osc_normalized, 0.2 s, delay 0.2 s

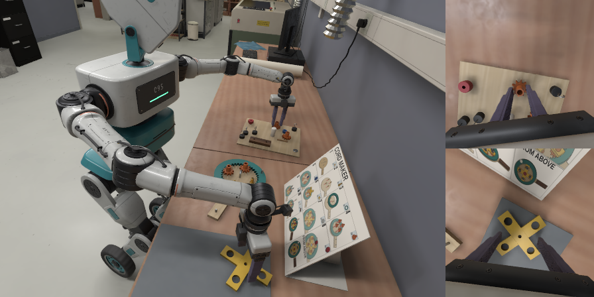R 621 -228 44, 0 0 -100, 61 -79 0, 98. L 460 623 37, 0 0 -100, 87 50 0, 35. Base. Camera 690 -639 730, -32 74 -59, 89 45 8

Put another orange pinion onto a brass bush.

[0.000, 0.000, 0.000, 0.000, 0.000, 0.000, -0.53, 0.000, 0.000, 0.000, 0.000, 0.000, 0.000, 1.00, 0.000, 0.000, 0.000]
